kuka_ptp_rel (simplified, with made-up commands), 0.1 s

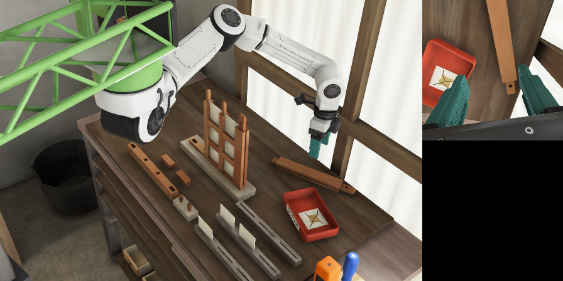R joints -13 99 124 73 -112 -61 31, 856 -193 1015, -1 0 -100, 99 14 -1, 64. Torso joints 546. Base. Camera -202 -682 1980, 58 50 -64, 65 -76 0

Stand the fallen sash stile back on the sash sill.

PTP_REL {A1 -0.41, A2 -1.93, A3 0.34, A4 -1.56, A5 0.92, A6 0.62, A7 0.90}
